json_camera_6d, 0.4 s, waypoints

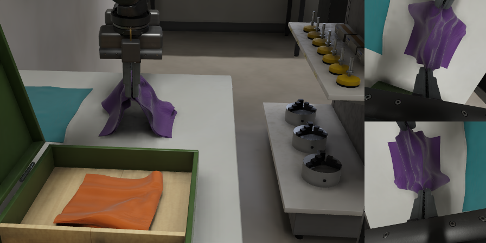R -107 -117 978, -3 94 35, -100 0 -9, 2. L -96 -61 864, -5 85 52, 100 0 9, 2. Base. Camera 432, 0 -90 -44
{"right": {"position": [-0.107, -0.117, 0.978], "rotation": [0.086, 0.354, -0.931, -0.996, 0.002, -0.091], "gripper": 0.002}, "left": {"position": [-0.096, -0.061, 0.864], "rotation": [-0.076, -0.526, 0.847, 0.996, -0.001, 0.088], "gripper": 0.002}, "base": [0.000, 0.000, 0.000]}

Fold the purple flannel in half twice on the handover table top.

{"right": {"position": [-0.135, -0.147, 0.967], "rotation": [0.050, 0.358, -0.933, -0.997, -0.039, -0.068], "gripper": 0.000}, "left": {"position": [-0.128, -0.090, 0.853], "rotation": [-0.036, -0.523, 0.852, 0.997, 0.040, 0.067], "gripper": 0.001}, "base": [0.000, 0.000, 0.000]}
